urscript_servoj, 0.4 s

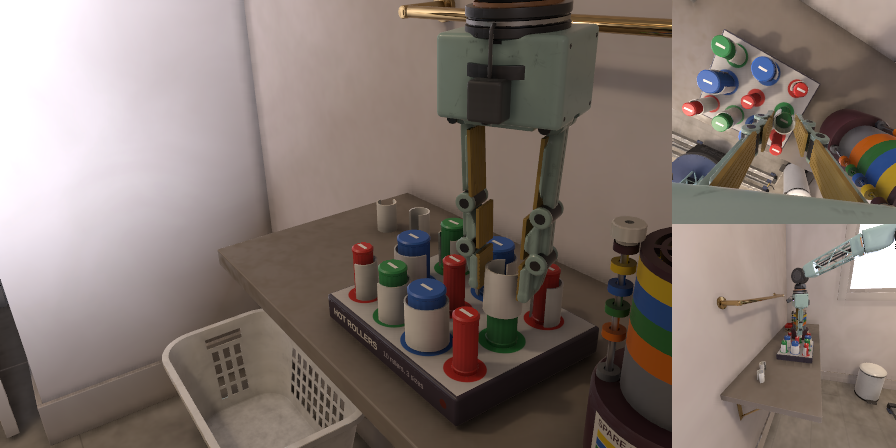R joints 19 68 41 0 71 -39, 1051 -350 129, 0 0 -100, 34 -94 0, 40. Torso joints 154. Camera 635 -748 439, 44 80 -41, 86 -51 -7
servoj([0.3298, 1.1934, 0.7146, -0.0017, 1.2329, -0.6801])
rq_move(198)
set_torso([0.154])

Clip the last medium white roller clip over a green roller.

servoj([0.3297, 1.2265, 0.7356, -0.0014, 1.1794, -0.6801])
rq_move(213)
